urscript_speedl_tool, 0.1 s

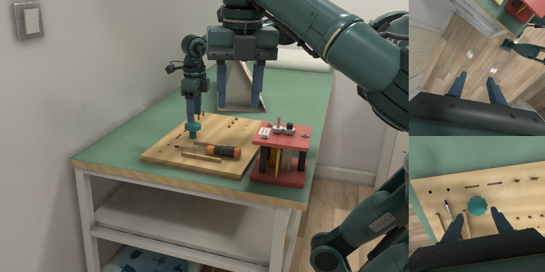R -26 410 1151, 1 100 0, 27 0 96, 62. L 61 203 647, 0 100 1, 100 0 5, 46. Base. Camera 1310, 1 39 92, 100 -1 0

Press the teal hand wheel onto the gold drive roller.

speedl(in_tool([0.002, -0.004, 0.021, 0.00, 0.00, 0.00]), a=5) # right
rq_move(112) # right
speedl(in_tool([0.000, 0.000, 0.000, 0.00, 0.00, 0.00]), a=5) # left
rq_move(148) # left
set_base([0.000, 0.000, 0.00])
